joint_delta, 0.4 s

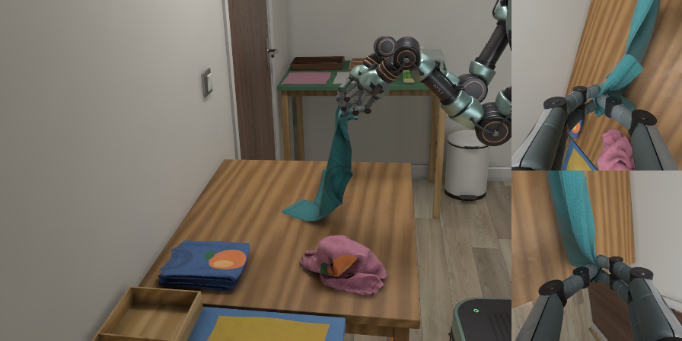R joints 22 -8 103 2 -87 6, 634 -154 259, 59 18 -78, 81 -14 58, 0, tips 0 -7 146, 12 6 147, -12 6 147. L joints 24 -10 113 3 -95 9, 621 151 336, 65 -21 -73, -76 -20 -62, 0, tips 0 8 145, 12 -3 147, -12 -5 147. Torso joints 826. Base. Camera 640 1779 861, 15 -91 -39, -99 -13 -7

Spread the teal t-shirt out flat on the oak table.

R518491555497500514501t500524486i500481490m500481490 L542483526476511498500t500477487i500519490m500519490 B500500500
